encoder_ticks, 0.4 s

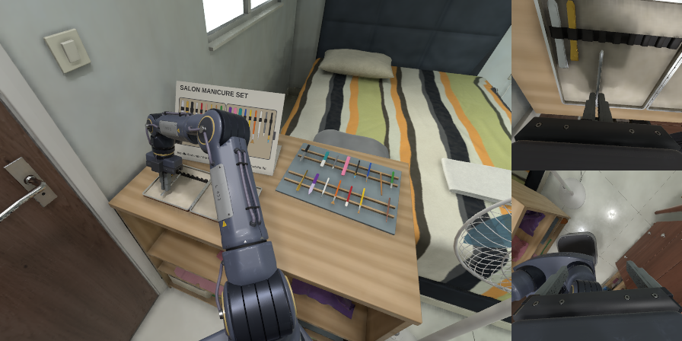R joints 24 -25 26 104 -9 98 -2, 240 -259 322, 0 0 -100, 0 -100 0, 110. L joints 79 42 -42 58 17 77 -65, -71 713 36, -22 -22 -95, 71 -70 0, 4. Torso joints 443. Base. Head 67 44. Camera 2 77 660, 28 66 -70, 92 -39 0
2326,1766,2346,3234,1941,3163,2029,110,2949,2522,1576,2709,2241,2926,1310,4,443,0,0,2048,2813,2552

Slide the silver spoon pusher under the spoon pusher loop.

2326,1766,2346,3235,1941,3163,2029,110,2952,2533,1579,2712,2244,2911,1311,0,443,0,0,2048,2813,2552
